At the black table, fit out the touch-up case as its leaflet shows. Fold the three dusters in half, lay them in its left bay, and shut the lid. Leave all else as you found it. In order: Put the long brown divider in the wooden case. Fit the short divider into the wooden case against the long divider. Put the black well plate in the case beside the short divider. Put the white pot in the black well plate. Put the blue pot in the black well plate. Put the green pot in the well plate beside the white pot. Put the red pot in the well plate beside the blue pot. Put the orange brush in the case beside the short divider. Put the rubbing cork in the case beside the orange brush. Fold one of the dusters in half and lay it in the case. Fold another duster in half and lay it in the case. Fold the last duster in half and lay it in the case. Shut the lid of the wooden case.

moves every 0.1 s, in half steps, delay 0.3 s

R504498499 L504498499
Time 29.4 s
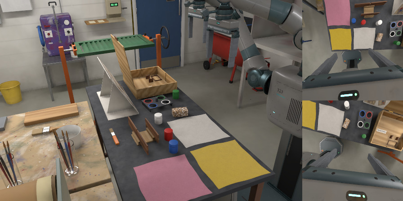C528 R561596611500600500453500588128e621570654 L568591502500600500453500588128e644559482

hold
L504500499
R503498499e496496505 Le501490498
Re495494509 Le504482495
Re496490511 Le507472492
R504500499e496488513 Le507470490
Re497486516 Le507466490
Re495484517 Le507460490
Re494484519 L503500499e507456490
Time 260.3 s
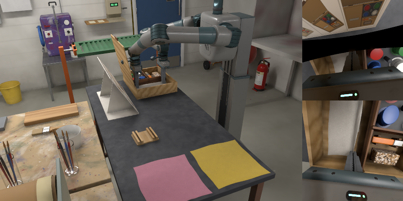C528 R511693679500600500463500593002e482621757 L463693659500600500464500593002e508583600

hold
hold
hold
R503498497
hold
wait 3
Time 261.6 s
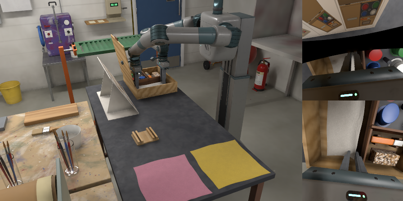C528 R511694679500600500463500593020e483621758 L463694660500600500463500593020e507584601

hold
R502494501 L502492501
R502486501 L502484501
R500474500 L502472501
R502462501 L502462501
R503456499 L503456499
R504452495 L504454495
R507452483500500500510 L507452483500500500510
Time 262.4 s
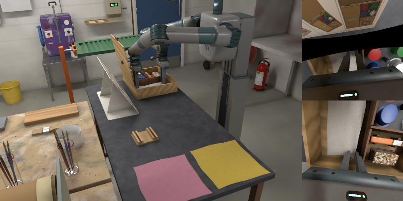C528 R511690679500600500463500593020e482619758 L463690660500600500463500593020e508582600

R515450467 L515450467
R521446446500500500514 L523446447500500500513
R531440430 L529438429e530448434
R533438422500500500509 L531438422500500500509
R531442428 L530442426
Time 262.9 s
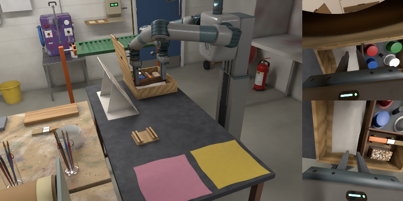C528 R512681676500600500463500593043e480613752 L464681657500600500463500593043e510575595

R525454443500500500503 L527454443501500498503
R517466461 L519466462
R512480476 L511478478
hold
hold
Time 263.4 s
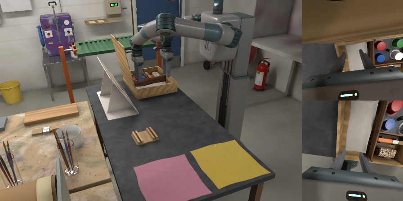C528 R518670662500600500463500593055e478607735 L469670643499600500463499593055e517565581

hold
hold
B499503500
B498508500
B497514500
B496521500
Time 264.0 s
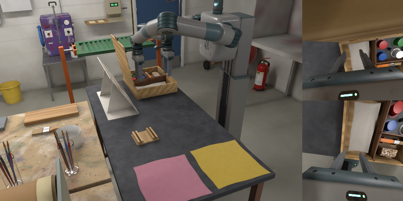C528 R519668660500600500463500593055e478606733 L470668641500600500463500593055e518564579

B494527500
B493532500
B492537500
B491543500
B490548500
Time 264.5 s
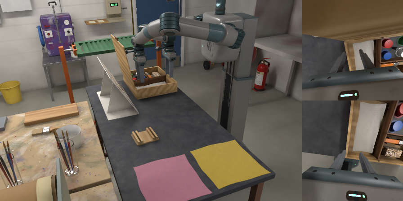C528 R524668649500600500463500593055e483606722 L475668630500600500463500593055e523564569

B489552501
B488556501
B487560501
B486564500
B485567500
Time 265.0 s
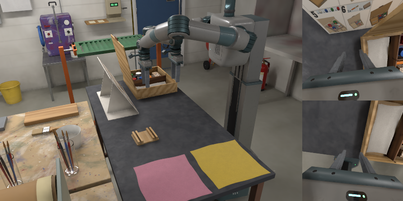C528 R535668625500600500463500593055e494606698 L486668606500600500463500593055e535564545

B485569500
B484571501
B484573501
B484575501
B484575500
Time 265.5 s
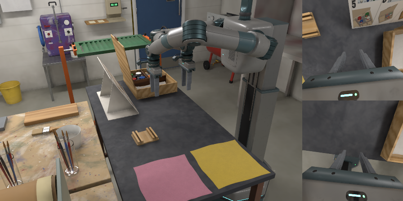C528 R551668592500600500463500593055e510606666 L502668573500600500463500593055e550564513

B484575500
B484574501
B484574501
B484572500
B485571500
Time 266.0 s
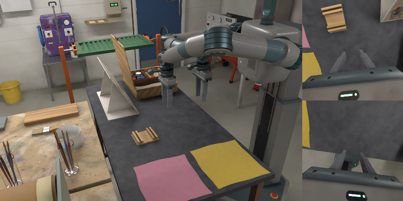C528 R566668559500600500463500593055e527606629 L518668540500600500462500593055e568565476

B485568501
B486565501
B486562500
B487559500
B488554500
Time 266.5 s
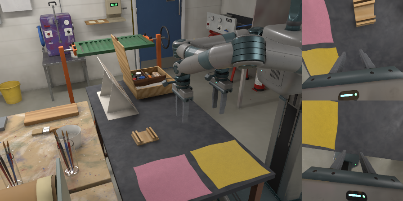C528 R583668525500600500463500593055e543606595 L534668506500600500462500593055e584565442

B489550501
B490545501
B492540500
B493534500
B494529500
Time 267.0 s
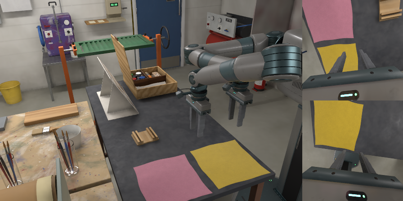C528 R596668498500600500463500593055e556606569 L548668479500600500462500593055e597565416

B495523500
L503498503 B496518500
B497512500
hold
hold
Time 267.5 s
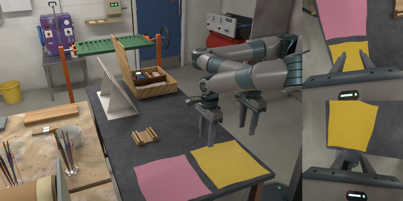C528 R603668483500600500463500593055e562606556 L554668464500600500462500593055e603565403

hold
hold
hold
hold
R503506497 L503506499
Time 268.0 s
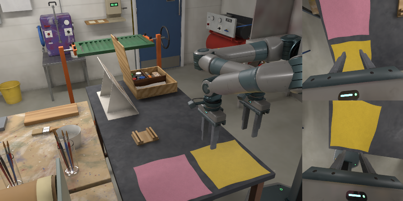C528 R603668482500600500463500593055e563606555 L555668463500600500462500593055e604565402

R501516496 L501516498
R501534492500502500500 L499534496500502500500
R500552487 L499552491500504500500
R502570482500504500500 L500570487
R502582480499504502500 L499582485499506502500
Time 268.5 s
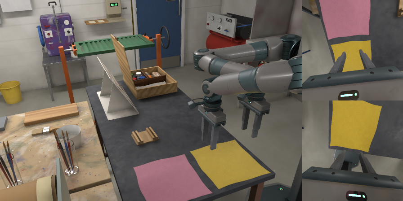C528 R604670481500600500463500593055e563608555 L555670462500600500462500593055e603566402

R501584484499504502500 L500586487e486554504
R502582488 L501582492
R502570494 L501570496
R501558498 L503558499
R500540500 L502538501
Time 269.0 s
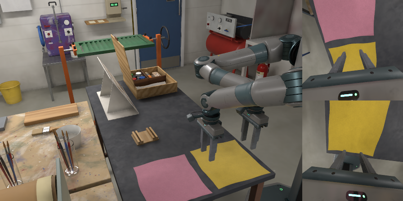C528 R603687477500600500465500594055e565619552 L555687459500600500465500594055e601577402

R502526501 L502526501
R502516501 L500516500
R502512501 L502512501
R502510501 L502510501
R502510501 L502510501
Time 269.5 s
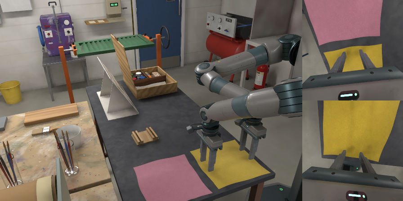C528 R603696477500600500465500594055e566625552 L555696459500600500465500594055e599583403

hold
hold
hold
R502502501500500500493 L502502501500500500492
hold
